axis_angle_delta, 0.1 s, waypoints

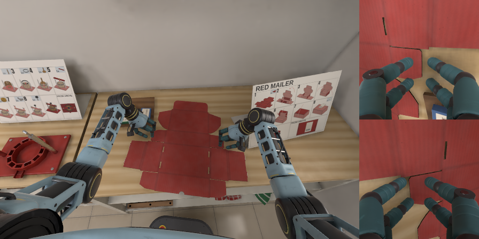R 494 -162 30, 1 39 -92, 5 92 39, 26, tips 17 -26 134, 19 16 131, -19 16 131, -19 -16 131. L 511 193 31, -2 -39 -92, 4 92 -39, 20, tips 19 20 132, 19 -16 131, -19 -16 131, -19 19 132. Base. Head 6 54. Camera 128 8 688, 58 6 -81, 10 -99 0

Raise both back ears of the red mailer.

right position: 0.5 -0.5 -0.7; rotation: 0.31 -0.25 0.92 1.2; gripper: 1.8; thumb: 0.1 0.9 -0.2; ring: 0.0 0.0 0.0
left position: -0.2 -0.5 -0.8; rotation: -0.07 0.03 1.00 1.0; gripper: 1.7; thumb: 0.0 -0.3 -0.1; index: 0.0 0.1 0.0; middle: 0.0 0.1 0.0; ring: 0.0 -0.2 -0.1
base: 0.0 0.0 0.0
head: -0.3 -0.2
